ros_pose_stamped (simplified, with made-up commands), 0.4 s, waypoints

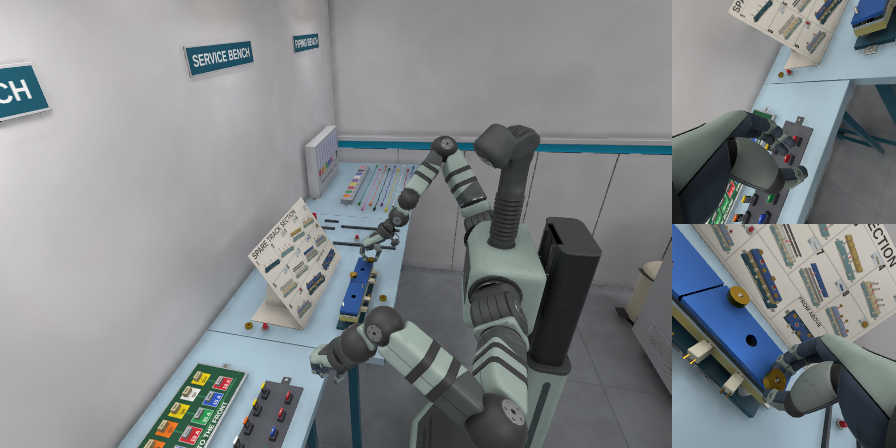R 441 -199 83, 0 0 -100, 100 2 0, 16, tips 11 24 104, 21 53 105, 5 52 105, -9 35 47. L 429 373 152, 0 0 -100, -90 43 0, 24, tips 13 -21 104, 19 -57 105, 5 -57 105, -8 -34 55. Base. Camera 233 893 842, 26 -84 -48, -96 -26 -6
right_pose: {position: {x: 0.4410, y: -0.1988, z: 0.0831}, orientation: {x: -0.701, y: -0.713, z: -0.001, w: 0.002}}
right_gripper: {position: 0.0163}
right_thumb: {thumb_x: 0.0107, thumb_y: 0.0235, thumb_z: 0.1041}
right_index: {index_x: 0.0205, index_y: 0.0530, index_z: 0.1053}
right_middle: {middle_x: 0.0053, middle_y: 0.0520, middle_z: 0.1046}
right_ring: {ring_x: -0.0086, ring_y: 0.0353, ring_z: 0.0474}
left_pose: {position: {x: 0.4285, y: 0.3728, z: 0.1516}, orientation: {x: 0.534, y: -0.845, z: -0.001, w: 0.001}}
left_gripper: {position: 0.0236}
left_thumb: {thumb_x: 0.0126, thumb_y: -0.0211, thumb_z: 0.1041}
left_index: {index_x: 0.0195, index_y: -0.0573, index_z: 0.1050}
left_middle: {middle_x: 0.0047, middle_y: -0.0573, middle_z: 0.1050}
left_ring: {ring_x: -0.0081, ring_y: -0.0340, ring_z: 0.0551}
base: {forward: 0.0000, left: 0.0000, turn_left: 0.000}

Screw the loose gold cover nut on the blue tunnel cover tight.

right_pose: {position: {x: 0.4410, y: -0.1957, z: 0.0828}, orientation: {x: -0.925, y: -0.381, z: 0.000, w: 0.003}}
right_gripper: {position: 0.0015}
right_thumb: {thumb_x: 0.0173, thumb_y: 0.0444, thumb_z: 0.0961}
right_index: {index_x: 0.0188, index_y: 0.0424, index_z: 0.1016}
right_middle: {middle_x: 0.0045, middle_y: 0.0433, middle_z: 0.1009}
right_ring: {ring_x: -0.0086, ring_y: 0.0360, ring_z: 0.0468}
left_pose: {position: {x: 0.4283, y: 0.3741, z: 0.1515}, orientation: {x: 0.534, y: -0.845, z: -0.001, w: 0.001}}
left_gripper: {position: 0.0239}
left_thumb: {thumb_x: 0.0125, thumb_y: -0.0211, thumb_z: 0.1041}
left_index: {index_x: 0.0194, index_y: -0.0573, index_z: 0.1050}
left_middle: {middle_x: 0.0047, middle_y: -0.0573, middle_z: 0.1044}
left_ring: {ring_x: -0.0081, ring_y: -0.0339, ring_z: 0.0546}
